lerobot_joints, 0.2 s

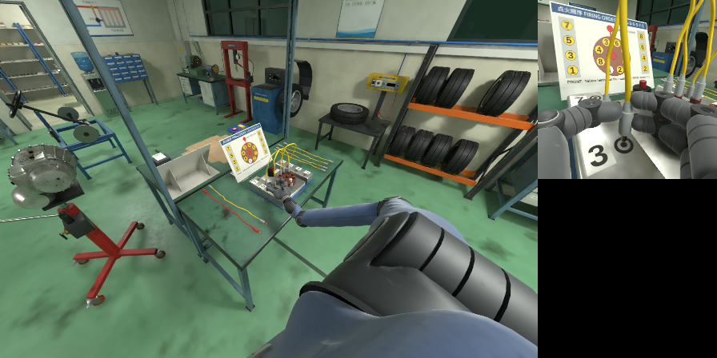R joints 10 59 -50 86 48 -21 150, 807 -690 934, 94 -34 -7, -34 -94 3, 8, tips 0 -17 157, 15 12 159, -15 15 160. Torso joints 907. Base. Head -40 39. Camera 120 -65 1733, 59 -49 -64, -64 -77 0
{"j1.pos": 9.7, "j2.pos": 59.3, "j3.pos": -50.3, "j4.pos": 86.1, "j5.pos": 48.0, "j6.pos": -21.3, "j7.pos": 149.6, "grip.pos": 5, "thumb_x.pos": 0.0, "thumb_y.pos": -17.0, "thumb_z.pos": 157.4, "index_x.pos": 15.2, "index_y.pos": 11.9, "index_z.pos": 159.0, "middle_x.pos": -15.2, "middle_y.pos": 15.1, "middle_z.pos": 159.8, "t1.pos": 907.2, "forward.pos": 0.0, "left.pos": 0.0, "turn_left.pos": 0.0, "pan.pos": -40.0, "tilt.pos": 39.5}

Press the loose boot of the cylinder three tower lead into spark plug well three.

{"j1.pos": 9.8, "j2.pos": 59.4, "j3.pos": -50.3, "j4.pos": 86.1, "j5.pos": 47.8, "j6.pos": -21.4, "j7.pos": 149.7, "grip.pos": 0, "thumb_x.pos": 0.0, "thumb_y.pos": -0.8, "thumb_z.pos": 147.7, "index_x.pos": 15.2, "index_y.pos": -1.5, "index_z.pos": 151.3, "middle_x.pos": -15.2, "middle_y.pos": -0.3, "middle_z.pos": 151.6, "t1.pos": 907.2, "forward.pos": 0.0, "left.pos": 0.0, "turn_left.pos": 0.0, "pan.pos": -39.9, "tilt.pos": 39.5}
